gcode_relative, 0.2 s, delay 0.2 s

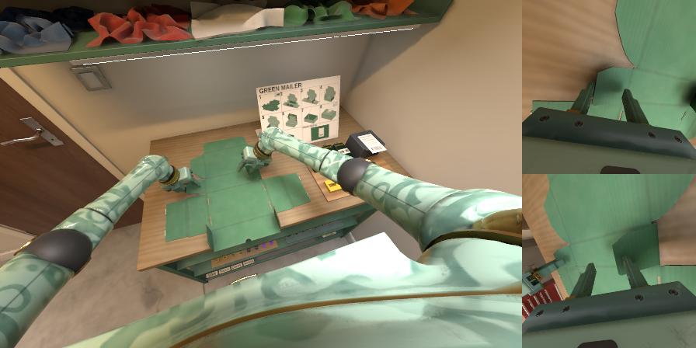R 552 -95 929, 18 49 -86, -3 -87 -50, 50. L 558 141 891, 17 -28 -95, -2 -96 28, 50. Base. Camera 97 -22 1515, 57 -18 -80, -30 -95 0

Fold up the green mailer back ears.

T1 G91 G1 X-0.1 Y3.9 Z-9.6 A-0.1 B-0.3 C0.1 S49.8
T2 G91 G1 X-0.6 Y-20.6 Z20.4 A-4.6 B0.3 C0.0 S49.8
